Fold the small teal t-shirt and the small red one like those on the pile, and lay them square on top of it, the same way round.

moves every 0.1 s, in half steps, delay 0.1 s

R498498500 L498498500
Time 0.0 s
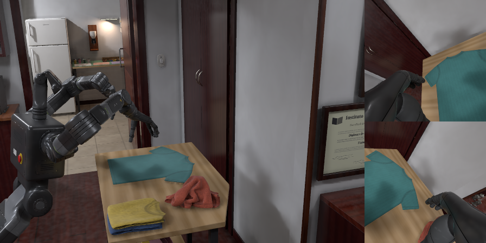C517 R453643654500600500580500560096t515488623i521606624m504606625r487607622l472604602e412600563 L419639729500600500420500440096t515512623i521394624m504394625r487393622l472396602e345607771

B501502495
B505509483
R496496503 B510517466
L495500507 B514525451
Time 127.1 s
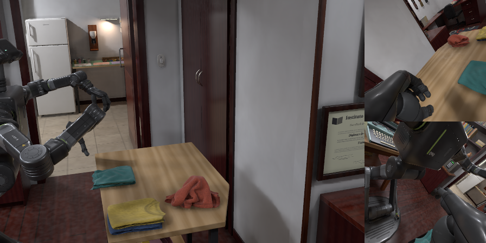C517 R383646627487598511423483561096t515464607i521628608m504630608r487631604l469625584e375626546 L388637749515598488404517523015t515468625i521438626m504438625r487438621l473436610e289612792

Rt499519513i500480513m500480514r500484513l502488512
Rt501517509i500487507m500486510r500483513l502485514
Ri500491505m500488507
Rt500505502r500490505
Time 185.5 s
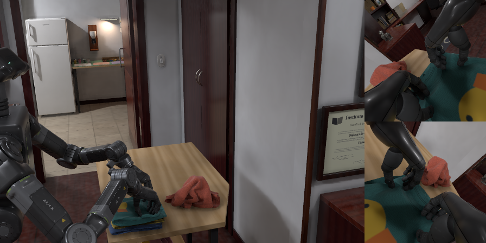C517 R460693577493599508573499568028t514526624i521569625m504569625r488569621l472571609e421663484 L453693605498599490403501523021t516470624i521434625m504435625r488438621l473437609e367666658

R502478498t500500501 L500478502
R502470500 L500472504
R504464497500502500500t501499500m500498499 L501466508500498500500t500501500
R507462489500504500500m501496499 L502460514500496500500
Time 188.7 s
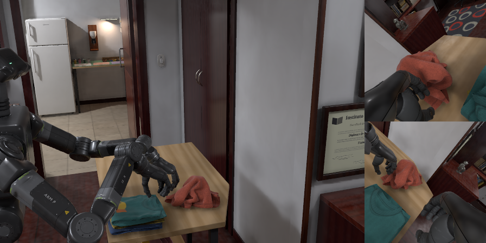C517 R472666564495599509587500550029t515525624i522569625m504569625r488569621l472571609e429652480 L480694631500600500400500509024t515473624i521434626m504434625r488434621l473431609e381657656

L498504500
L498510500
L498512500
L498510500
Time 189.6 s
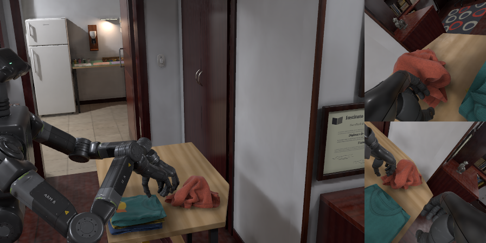C517 R472666564495599509587500550029t515525624i522569625m504569625r488569621l472571609e429652480 L480698631500600500400500509024t515473624i521434626m504434625r488434621l473431609e381658655

L498510500
L500510500
hold
L498500500
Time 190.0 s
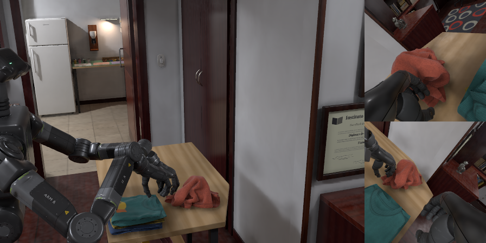C517 R472666564495599509587500550029t515525624i522569625m504569625r488569621l472571609e429652480 L480700631500600500400500509024t515473624i521434626m504434625r488434621l473431609e381658655

hold
hold
L498502502
L498506502
L498508500
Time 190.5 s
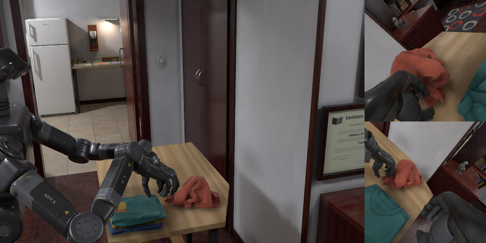C517 R472666564495599509587500550029t515525624i522569625m504569625r488569621l472571609e429652480 L480701631500600500400500509024t515473624i521434626m504434625r488434621l473431609e381658654

L498508498
hold
hold
hold
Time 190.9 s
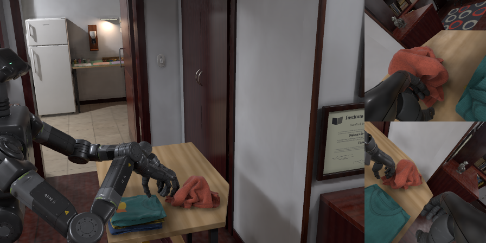C517 R472666564495599509587500550029t515525624i522569625m504569625r488569621l472571609e429652480 L480702631500600500400500509024t515473624i521434626m504434625r488434621l473431609e380659654

L498504500
L498510500
L498510500
hold
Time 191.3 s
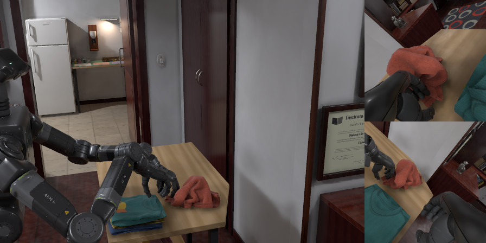C517 R472666564495599509587500550029t515525624i522569625m504569625r488569621l472571609e429652480 L480704631500600500400500509024t515473624i521434626m504434625r488434621l473431609e380659654

hold
hold
L498502500i501500499
L498508500
hold
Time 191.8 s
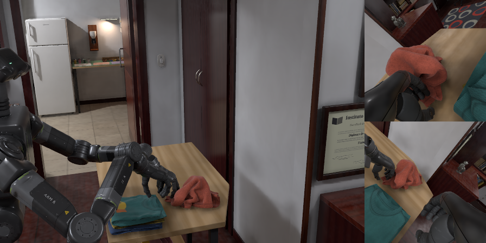C517 R472666564495599509587500550029t515525624i522569625m504569625r488569621l472571609e429652480 L480705631500600500400500509024t515473624i521434625m504434625r488434621l473431609e380660653

L498504500
hold
Li500499501
hold
Lt500495500i500502501m500504500r500504500l500505500
Li500503501
Lt500495500i500504500m500504500r500504500l500505500
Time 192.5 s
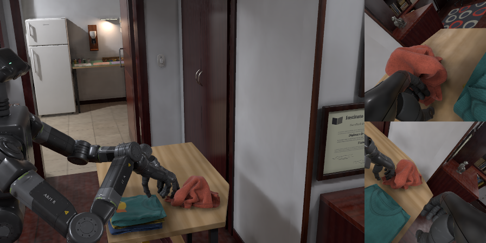C517 R472666564495599509587500550029t515525624i522569625m504569625r488569621l472571609e429652480 L480705631501600500400501509018t515470625i521436625m504437625r488437621l472435609e380660653

Lt500495500i500505500m500505500r500504500l500505500
Lt500495500i500506500r500504500l500505500
Lt500495500i500505500m500505500r500504500l500505500
Lt500495500i500506500m500505500r500504500l500505500
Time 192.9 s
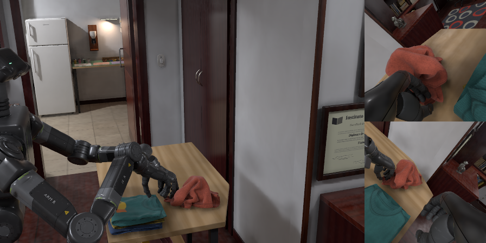C517 R472666564495599509587500550029t515525624i522569625m504569625r488569621l472571609e429652480 L480705630501600500400501509007t516464625i521442626m504442625r488441621l472441609e380660653

Lt499495500i500506500m500505500r500504500l500505500
Lt499495500i500506500m500505500r500505500l500505500
Lt500494500i500507499m500505500r500505500l500505500
Lt500494500i500508498m500505500r500505500l500505500
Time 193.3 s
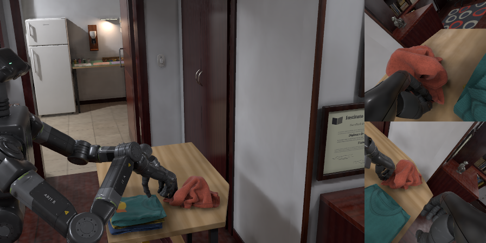C517 R472666564495599509587500550029t515525624i522569625m504569625r488569621l472571609e429652480 L480705630500600500400501509000t515460625i521447626m504447626r488447622l472447609e380660653

Lt500493499m500506499r500505500l501504500
Lt501490496i499507497m500503498r500505500
Lt503472489i498515494m500509496
Lt505458479i497522489m501513493
